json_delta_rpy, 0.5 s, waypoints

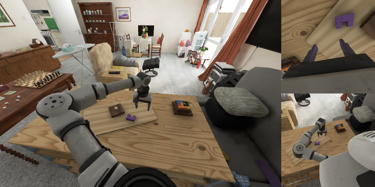R 692 40 95, 0 0 -100, 16 99 0, 73. Base. Camera 255 9 574, 77 8 -63, 10 -99 0

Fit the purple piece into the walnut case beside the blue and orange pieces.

{"arm": {"position": {"x": -37.8, "y": 77.8, "z": -25.9}, "rotation": {"roll": -0.2, "pitch": 0.1, "yaw": -1.9}}}
